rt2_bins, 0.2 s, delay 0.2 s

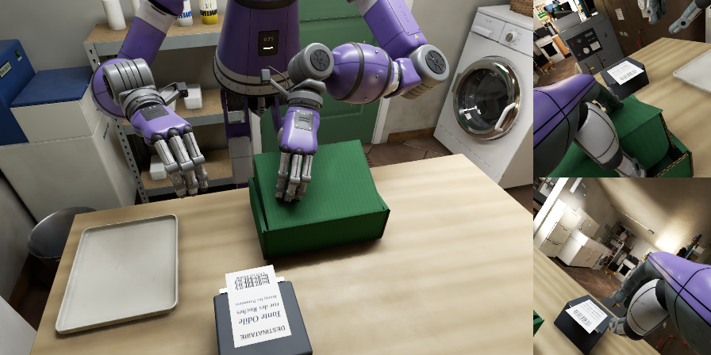R 511 -216 194, 55 22 -81, 75 30 59, 23, tips 15 28 124, 21 65 125, 4 66 125, -12 67 122. L 435 -61 110, 10 -26 -96, -97 19 -15, 87, tips 16 2 125, 21 -98 126, 4 -101 125, -13 -98 121. Base. Camera 904 -179 519, -75 14 -64, 21 98 -2

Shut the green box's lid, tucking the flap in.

0 128 128 128 128 128 128 194 128 128 128 128 128 128 128 128 128 128 128 128 124 128 128 127 136 130 20 128 132 128 128 125 128 128 127 128 128 126 128 128 128 128
